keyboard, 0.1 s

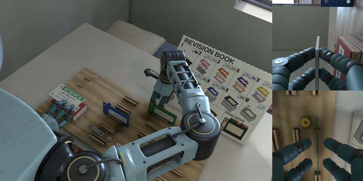R 170 779 603, -1 100 0, 54 0 84, 17, tips 19 -16 131, 19 17 131, -19 16 131, -19 -17 131. L -187 806 572, 53 0 85, 0 100 0, 0, tips 18 7 130, 19 -8 130, -19 -8 131, -19 7 130. Base. Camera 897, 7 77 64, 100 -9 0

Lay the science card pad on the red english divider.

R> f3 L> f2
